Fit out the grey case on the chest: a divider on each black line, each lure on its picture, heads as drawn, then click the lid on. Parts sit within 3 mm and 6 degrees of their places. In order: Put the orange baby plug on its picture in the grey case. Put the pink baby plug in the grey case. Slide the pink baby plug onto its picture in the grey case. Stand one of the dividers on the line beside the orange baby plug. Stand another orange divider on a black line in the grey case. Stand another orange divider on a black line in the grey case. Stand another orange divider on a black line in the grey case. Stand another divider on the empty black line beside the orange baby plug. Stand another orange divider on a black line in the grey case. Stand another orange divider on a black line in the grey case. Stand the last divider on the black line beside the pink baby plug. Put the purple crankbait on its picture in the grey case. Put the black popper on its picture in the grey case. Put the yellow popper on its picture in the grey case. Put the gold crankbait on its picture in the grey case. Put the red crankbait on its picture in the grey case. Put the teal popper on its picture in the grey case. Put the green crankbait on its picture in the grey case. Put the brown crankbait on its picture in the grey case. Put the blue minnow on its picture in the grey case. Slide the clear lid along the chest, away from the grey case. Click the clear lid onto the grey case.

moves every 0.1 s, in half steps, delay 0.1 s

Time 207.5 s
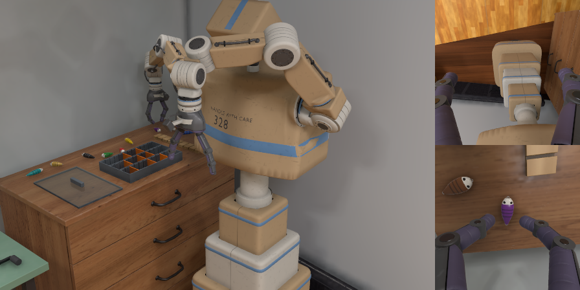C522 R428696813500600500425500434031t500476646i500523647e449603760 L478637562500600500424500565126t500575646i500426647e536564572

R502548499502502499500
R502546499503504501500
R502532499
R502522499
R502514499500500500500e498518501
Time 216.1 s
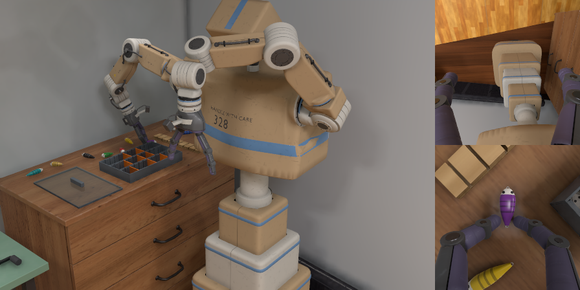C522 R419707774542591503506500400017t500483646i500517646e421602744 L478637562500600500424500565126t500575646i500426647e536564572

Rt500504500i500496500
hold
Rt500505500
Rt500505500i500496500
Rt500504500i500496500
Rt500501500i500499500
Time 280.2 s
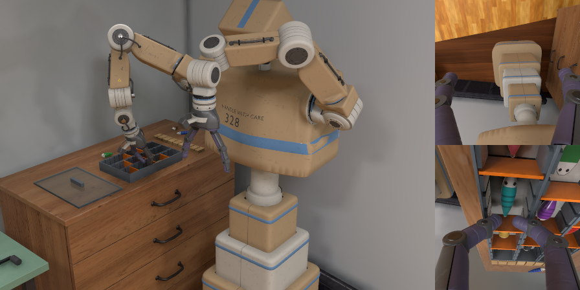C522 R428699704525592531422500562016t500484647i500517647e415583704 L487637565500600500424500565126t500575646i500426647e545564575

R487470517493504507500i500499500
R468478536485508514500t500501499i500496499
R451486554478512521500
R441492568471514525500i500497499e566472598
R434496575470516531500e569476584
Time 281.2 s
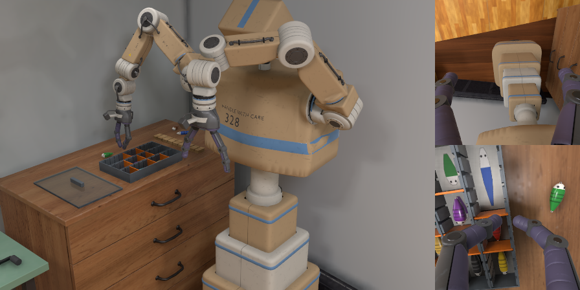C522 R396693735480597484440501580013t500485646i500514647e441578744 L487637565500600500424500565126t500575646i500426647e545564575

R454516555482514528500
R470518538489510521500
R487512520
R499506506498502504500
R503502501
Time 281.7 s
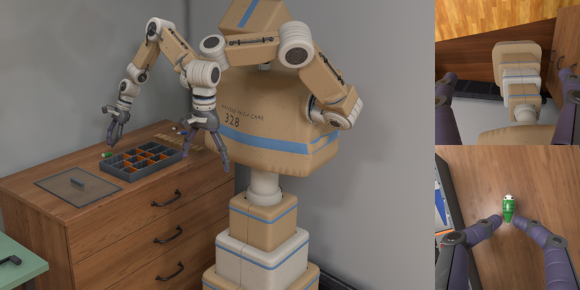C522 R388696744465591477446500584013t500485646i500514647e443586751 L487637565500600500424500565126t500575646i500426647e545564575

hold
hold
hold
R503524501t500497500i500503500
R503546501502498499500
R503546501
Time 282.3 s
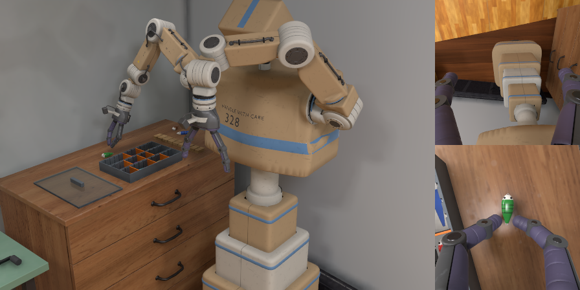C522 R388701744465591477446501584016t500483646i500516647e441590751 L487637565500600500424500565126t500575646i500426647e545564575

R503534501
R503520501e485514495
R503514501e486506492
hold
hold
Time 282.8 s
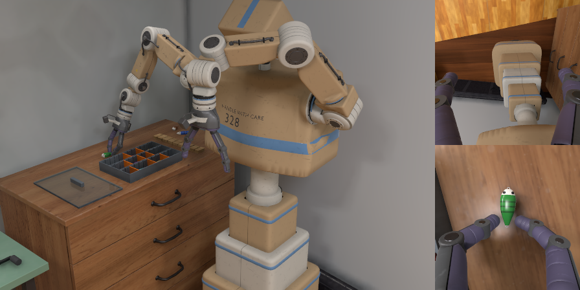C522 R388707744465591477446500584018t500482646i500517647e438593751 L487637565500600500424500565126t500575646i500426647e545564575

hold
Rt500504500i500495500
hold
Rt500504500
Rt500504500i500495500
Rt500504500i500495500
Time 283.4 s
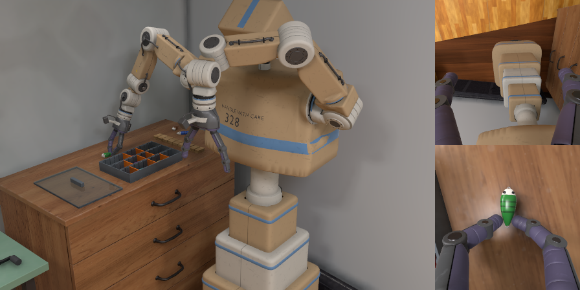C522 R388707744465591477446500584009t500487646i500512647e438593751 L487637565500600500424500565126t500575646i500426647e545564575

Rt500504500i500495500
Rt500501499i500496498
Rt500503498i500493497
hold
Rt500504499
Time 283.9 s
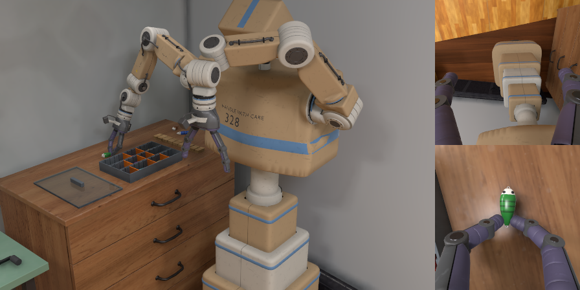C522 R388707744465591477446500584006t500488646i500511647e438593751 L487637565500600500424500565126t500575646i500426647e545564575

Ri500495498
hold
hold
hold
R501494502
R501484502
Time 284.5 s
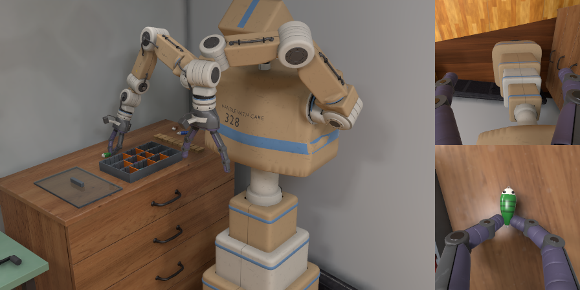C522 R388707744465591477446500584006t500488646i500511647e438593751 L487637565500600500424500565126t500575646i500426647e545564575

R503470501
R504456500
R502444499
R502442499500502500500
R505460490501516497500
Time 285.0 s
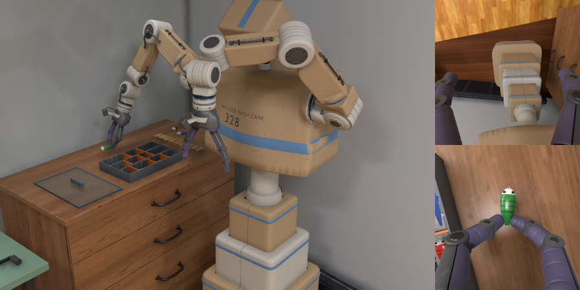C522 R388694744465591478446500584006t500488646i500511647e443583749 L487637565500600500424500565126t500575646i500426647e545564575

R509478480503534493500
R513490468504550488500
R516494462505562485500
R516494457504572483500
R515494455500576481500
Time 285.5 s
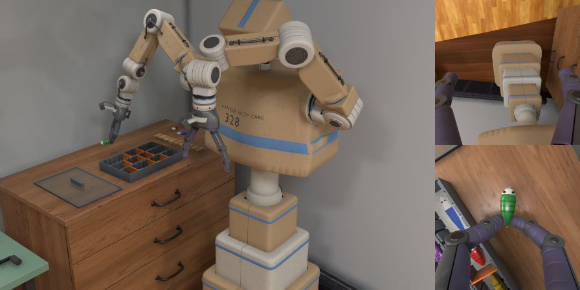C522 R390690737468595495486500599006t500488646i500511647e441575742 L487637565500600500424500565126t500575646i500426647e545564575

R515496455497578481500
R516496457496578482500t500505498i500494498
R515496460494576483500i500493498
R517496459490578485500
R514498458489578486500
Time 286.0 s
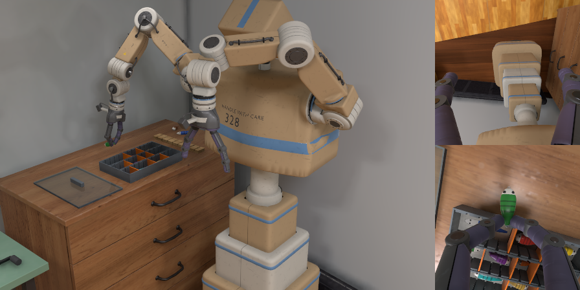C522 R394689726487599508555500583006t500488646i500511647e433576735 L487637565500600500424500565126t500575646i500426647e545564575

R515500460484580486500i500493497
R518500461484578489500
R518500461483578492500
R518502461481578496500
R519504459479580497500i500494498
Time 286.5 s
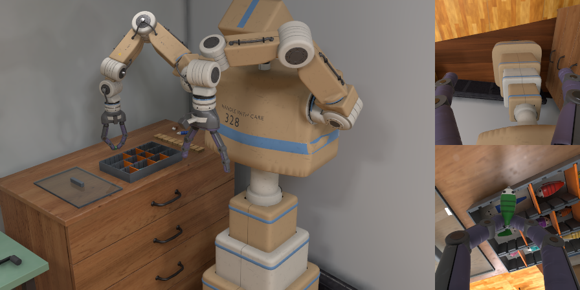C522 R399689713500600496599501517006t500488646i500511647e433580739 L487637565500600500424500565126t500575646i500426647e545564575

R521504461480578498500
R519504462482576502500
R520504464483574506500t500504499i500495498
R519506467484566508500
R516508473487552506500
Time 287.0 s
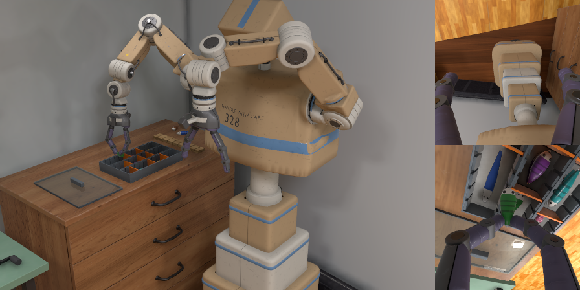C522 R403689703490598482589501455006t500488646i500511647e438583746 L487637565500600500424500565126t500575646i500426647e545564575

R513508480490538504500i500494498
R507504489497518502500
R503502498498506501500
R503502501
hold
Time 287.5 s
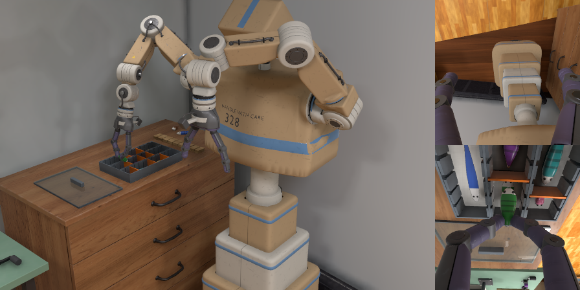C522 R405691700483597480576499435006t500488646i500511647e438584747 L487637565500600500424500565126t500575646i500426647e545564575

R503504501
R503520501501496502500
R503538501501494502500
R503540501500494500500
R503534501
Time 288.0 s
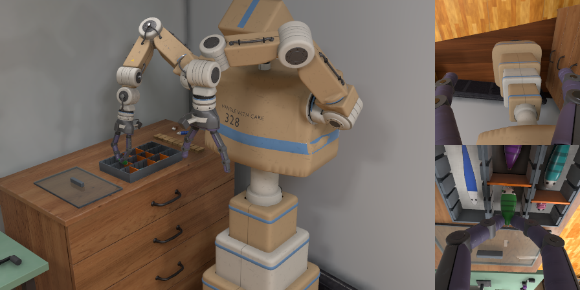C522 R405696700484597480578500437006t500488646i500511647e435589746 L487637565500600500424500565126t500575646i500426647e545564575

R504524502
R506514501501500502500
hold
R503504501
R503504501
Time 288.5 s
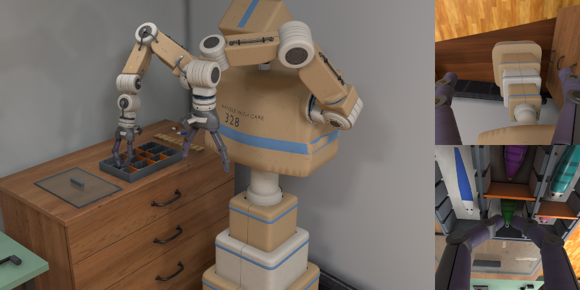C522 R405701700484597480578500438006t500488646i500511647e433591746 L487637565500600500424500565126t500575646i500426647e545564575

hold
hold
Rt500502499i500498499
Rt500501500i500501500
Rt500498500i500502500
Rt500497500i500504500
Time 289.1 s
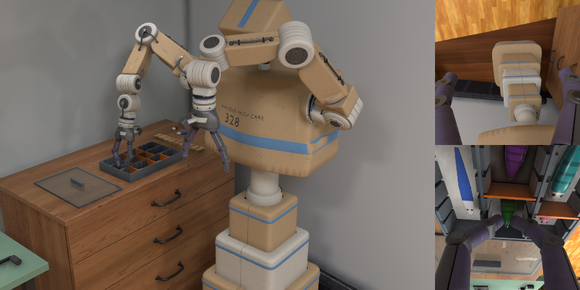C522 R405701700484597480578500438007t500487647i500511647e433591746 L487637565500600500424500565126t500575646i500426647e545564575

hold
hold
Rt500498500i500505501
Rt500497500
R503500501i500506502
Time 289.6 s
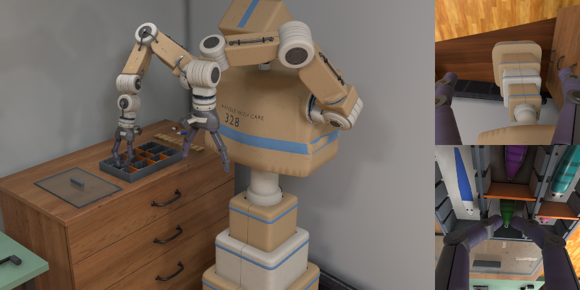C522 R405701700484597480578500438008t500486646i500511646e433591746 L487637565500600500424500565126t500575646i500426647e545564575

R503496501t500497501i500507502
R503486501t500497501i500507502
R503472501t500497501i500506502
R503472501t500501500i500502500
R502484499i500498500
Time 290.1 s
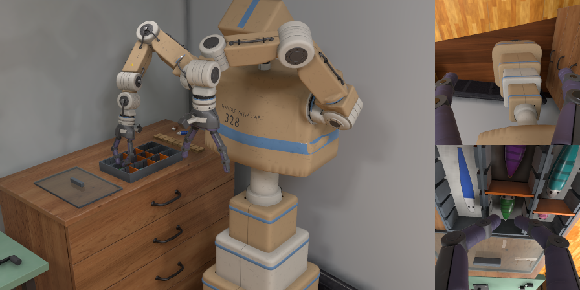C522 R405696700484597480578500438018t500483646i500518648e436588747 L487637565500600500424500565126t500575646i500426647e545564575

Ri500497499
R503502501t500501500
hold
R504498510500508500500t500491500i500508500
R504492528502522499500t500491500
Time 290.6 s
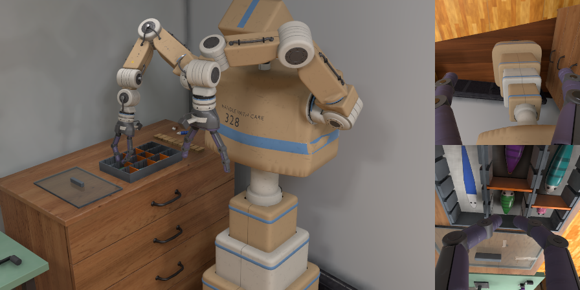C522 R405695701483597480577500436016t500483646i500516647e437587747 L487637565500600500424500565126t500575646i500426647e545564575

R506490551503538498500
R507492571502552496500
R508492585504562495500
R511494592504568495500
R514496597501570494500
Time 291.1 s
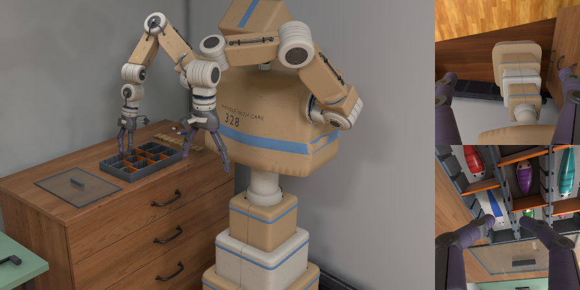C522 R406693718480598491543500409031t500476646i500523647e445580748 L487637565500600500424500565126t500575646i500426647e545564575

R518496600501570494500
R522496602502570492500
R524498603500572493500
R526498602500570496500
R528500605499570494500
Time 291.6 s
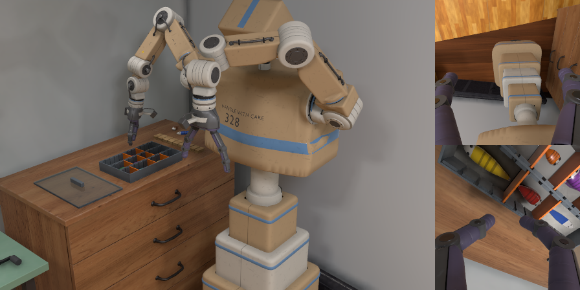C522 R411692746485599503477500403031t500476646i500523647e454577751 L487637565500600500424500565126t500575646i500426647e545564575

R533500605499570494500
R535502605499572494500
R541502607497572495500
R544504604495570496500
R549504604495570496500
